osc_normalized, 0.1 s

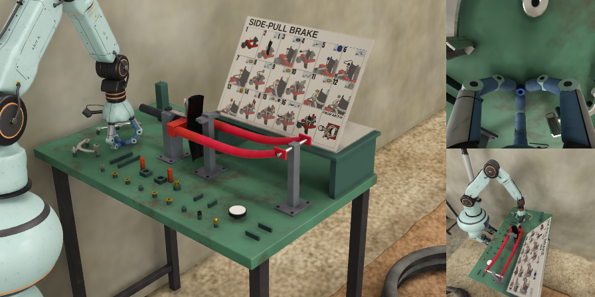R 450 44 1, 0 0 -100, 99 12 0, 19, tips 0 -18 133, 15 9 132, -15 8 132. Base. Camera -912 -1121 826, 78 46 -43, 50 -87 -3

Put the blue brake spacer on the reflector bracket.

[0.000, 0.000, 0.000, 0.000, 0.000, 0.000, 0.76, 0.000, 0.015, 0.000, -0.013, -0.007, 0.000, 0.013, -0.006, -0.001, 0.000, 0.000, 0.000]
